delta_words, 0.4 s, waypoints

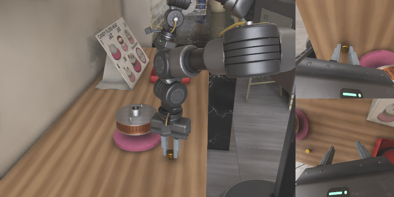R 25 413 1111, -33 94 -9, -27 0 96, 66. L 46 536 686, 0 100 0, -91 0 42, 24. Base. Camera 562, -2 45 89, 100 5 0

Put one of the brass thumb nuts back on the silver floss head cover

R right 0 L left 7 up 46 away 5 ccw 15 close 24 B500500500
